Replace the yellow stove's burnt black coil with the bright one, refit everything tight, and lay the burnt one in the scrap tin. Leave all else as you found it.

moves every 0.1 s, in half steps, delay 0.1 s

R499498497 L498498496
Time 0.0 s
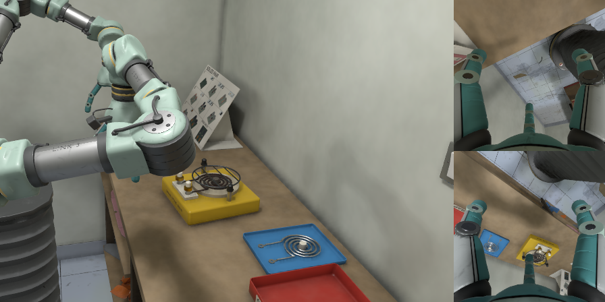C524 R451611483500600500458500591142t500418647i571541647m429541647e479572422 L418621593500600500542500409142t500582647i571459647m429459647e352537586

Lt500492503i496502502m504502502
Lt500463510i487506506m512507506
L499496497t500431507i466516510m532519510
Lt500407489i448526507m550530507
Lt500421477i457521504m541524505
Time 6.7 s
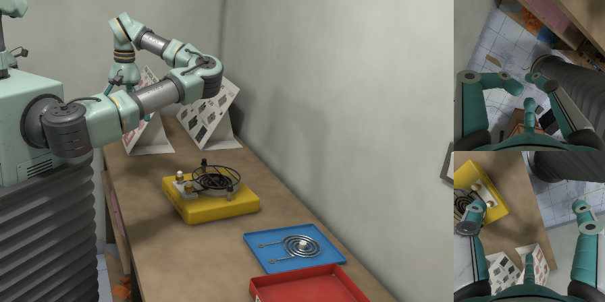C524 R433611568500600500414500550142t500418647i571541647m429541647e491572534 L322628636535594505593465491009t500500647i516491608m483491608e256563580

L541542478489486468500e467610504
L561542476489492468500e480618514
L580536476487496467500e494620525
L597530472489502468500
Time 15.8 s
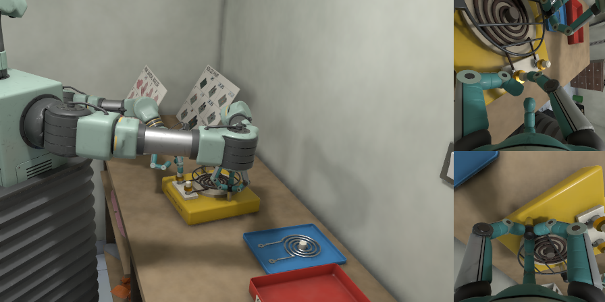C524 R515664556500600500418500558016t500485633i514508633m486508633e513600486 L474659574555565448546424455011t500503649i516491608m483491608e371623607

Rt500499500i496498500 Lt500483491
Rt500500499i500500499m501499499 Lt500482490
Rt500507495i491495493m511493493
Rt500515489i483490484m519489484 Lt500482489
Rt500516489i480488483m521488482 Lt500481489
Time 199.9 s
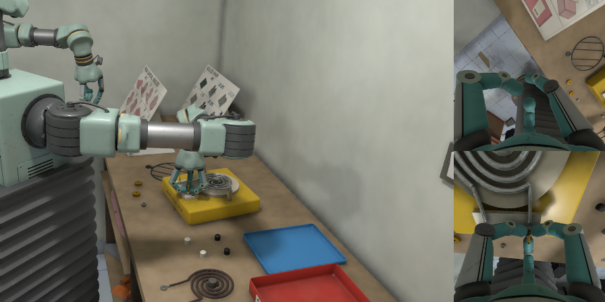C524 R484669557500600500499500400010t500488632i510506632m486506631e512596494 L391629639513597522595482523010t500499647i516491608m483491608e313575620

R499468497t500504497i496497497m507497496
R498478496
hold
hold
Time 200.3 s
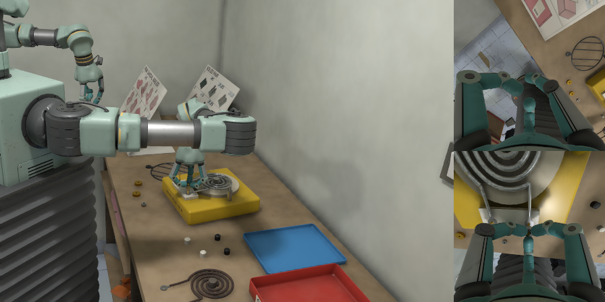C524 R484664557500600500500500400010t500488632i511506632m487506632e512594494 L391628639513597522595482523010t500499647i516491608m483491608e313575620

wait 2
R498498499
R500502500
R500506500
R500508500
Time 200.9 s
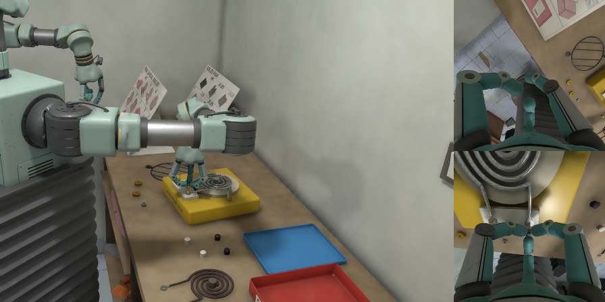C524 R484665557500600500500500400010t500488632i511506632m487506632e512594494 L391628639513597522595482523010t500499647i516491608m483491608e313575620

R498508499
R498510499
R498510499
R498510499
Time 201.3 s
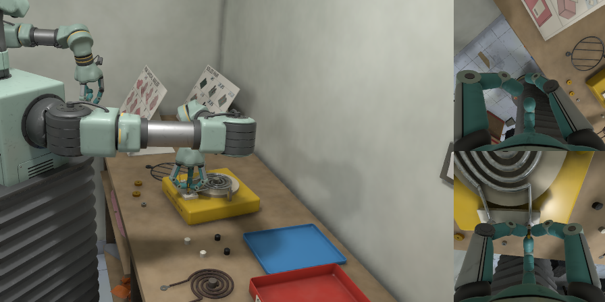C524 R484667557500600500500500400010t500488632i511506632m487506632e512596494 L391628639513597522595482523010t500499647i516491608m483491608e313575620

R498510499
R499510497
R499510497
R498508499
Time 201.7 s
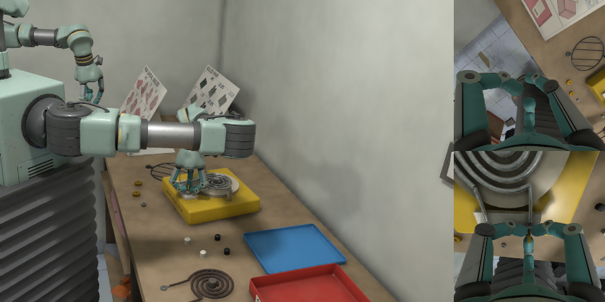C524 R484669557500600500500500400010t500488632i511506632m487506632e512597494 L391629639513597522595482523010t500499647i516491608m483491608e313575620

R498510499
R498512499i494497497m508497496
R498498499t500505497i493496496m509496495
R499496497m508496495
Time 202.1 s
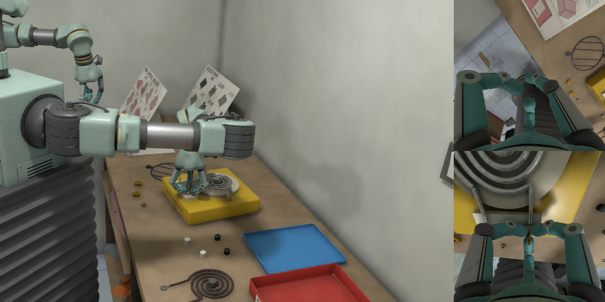C524 R484670557500600500500500400010t500488631i511506632m487506631e512597494 L391628639513597522595481523010t500499647i516491608m483491608e313575620

Rm508496495
hold
hold
hold
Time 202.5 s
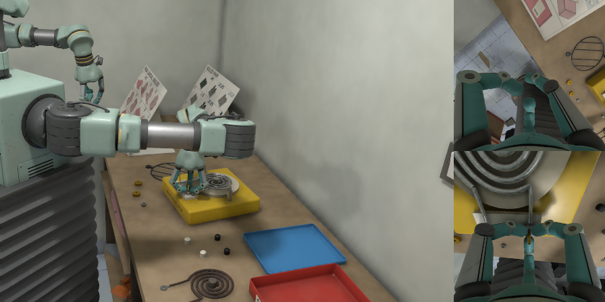C524 R484670557500600500500500400010t500488632i511506632m487506632e512597494 L391629639513597522595482523010t500499647i516491608m483491608e313575620

R498500499t500504498i495497497m506498496
R498504499
R498508499m506497496
R499512497t500505497i493496496m507496495
